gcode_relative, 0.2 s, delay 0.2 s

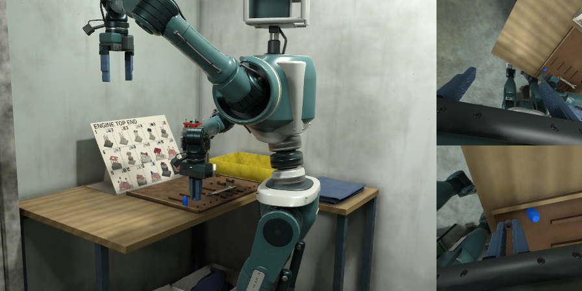R 291 -25 873, 0 0 -100, 96 -28 0, 12. L 430 231 1283, 0 0 -100, 0 -100 0, 110. Base. Camera -300 1401 1330, 33 -93 -18, -94 -34 2

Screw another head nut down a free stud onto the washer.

T1 G91 G1 X10.2 Y-28.0 Z36.2 A0.2 B-0.1 C2.4 S0.0
